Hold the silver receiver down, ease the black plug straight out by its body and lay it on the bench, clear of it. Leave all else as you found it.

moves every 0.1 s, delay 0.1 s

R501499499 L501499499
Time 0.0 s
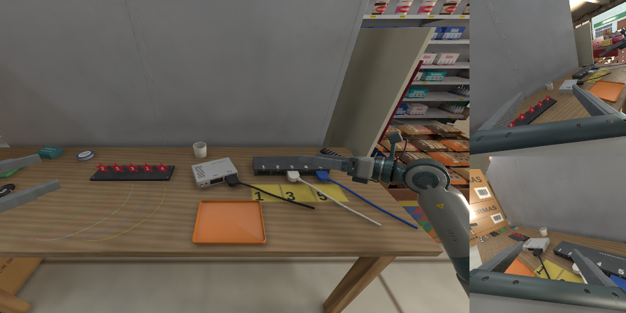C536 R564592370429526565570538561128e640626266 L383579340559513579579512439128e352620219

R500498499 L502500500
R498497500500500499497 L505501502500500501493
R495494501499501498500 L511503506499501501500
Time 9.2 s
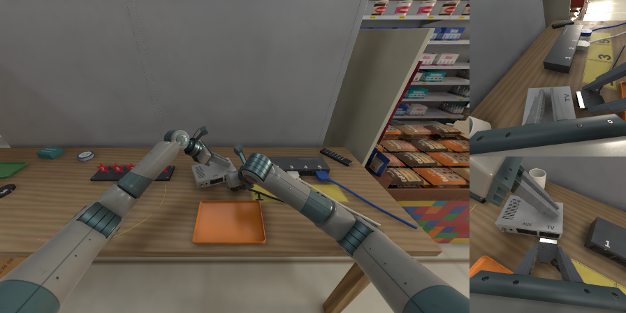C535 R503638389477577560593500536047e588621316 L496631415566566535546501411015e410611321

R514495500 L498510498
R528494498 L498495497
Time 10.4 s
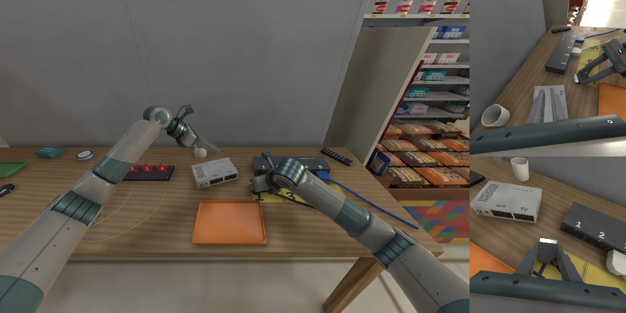C536 R525641386477577560593500536047e608622305 L485610407564570533546500411015e400601321

hold
hold
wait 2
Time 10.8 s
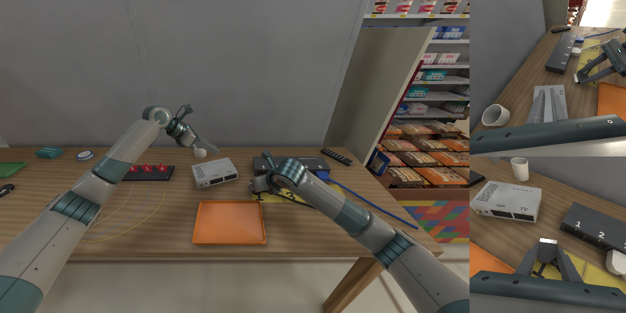C536 R525641386477577560593500536047e608622305 L485610407564570533546500411015e400600321

L501500499
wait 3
R500501499500500500523
hold
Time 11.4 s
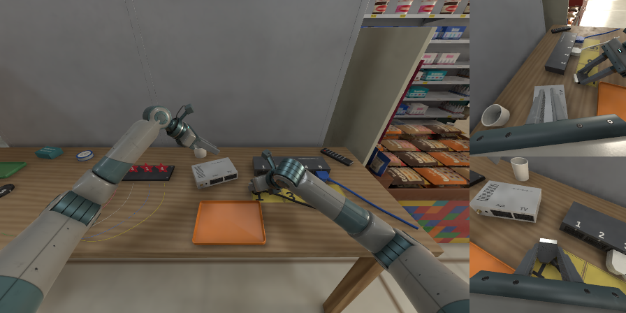C536 R525641386477577560593500536047e608622305 L485610407564570533546500411015e400601321

hold
L500499499
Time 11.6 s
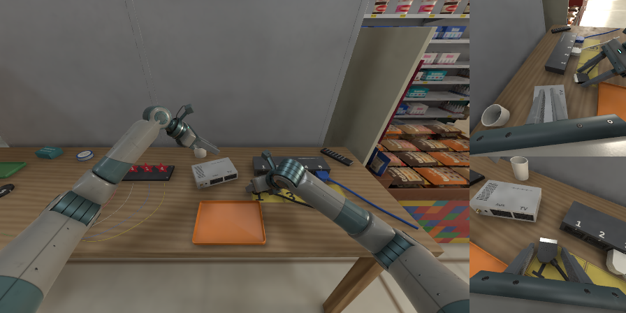C536 R525641386477577560593500536070e608622305 L485610407564570533546500411015e400601321

R500497499
R500490498
R501481496
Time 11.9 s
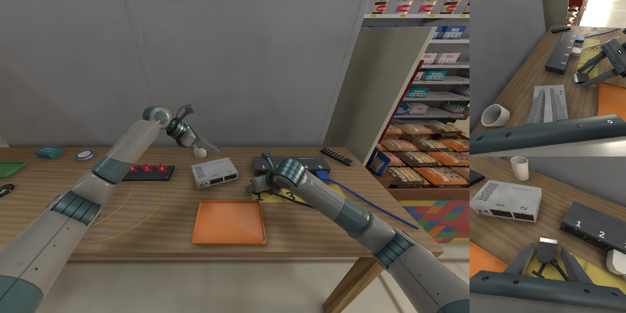C536 R525641386477577560593500536070e608622305 L485610407564570533546500411015e400601321

R502468492
R504458489
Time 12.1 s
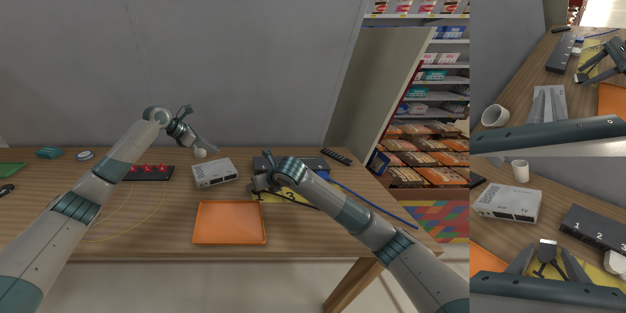C536 R525636385477577560593500536070e608620307 L485610407564570533546500411015e400601321

R506452486
R506453484
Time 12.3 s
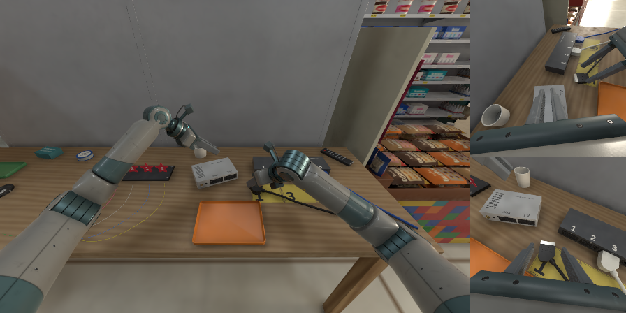C536 R526628383477577560593500536070e609616309 L485610407564569533546500411015e400601321

R506462485
R504472488
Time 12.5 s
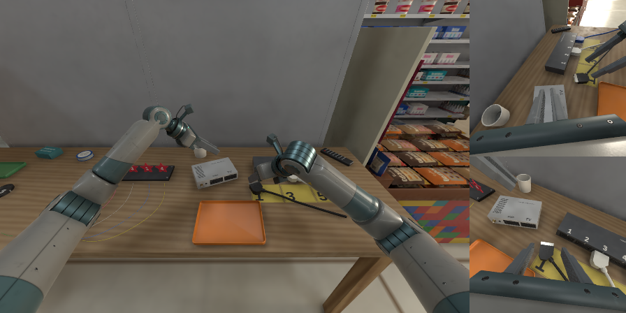C536 R527620380477577560593500536070e609613311 L485610407564569533546500411015e400601321

R503484493
hold
